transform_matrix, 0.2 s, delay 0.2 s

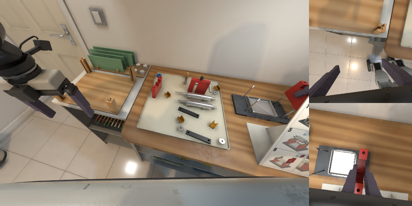R 444 -649 142, 24 -7 -97, -27 -96 0, 20. L 350 290 169, 0 0 -100, 0 -100 0, 128. Base. Camera 145 -2 492, 61 -1 -80, -2 -100 0
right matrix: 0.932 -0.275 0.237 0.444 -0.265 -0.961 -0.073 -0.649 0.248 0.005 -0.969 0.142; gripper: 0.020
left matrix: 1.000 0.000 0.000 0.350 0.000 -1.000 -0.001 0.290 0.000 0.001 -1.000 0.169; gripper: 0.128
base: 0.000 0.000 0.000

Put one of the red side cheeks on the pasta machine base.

right matrix: 0.932 -0.275 0.238 0.444 -0.265 -0.962 -0.074 -0.649 0.249 0.006 -0.968 0.125; gripper: 0.000
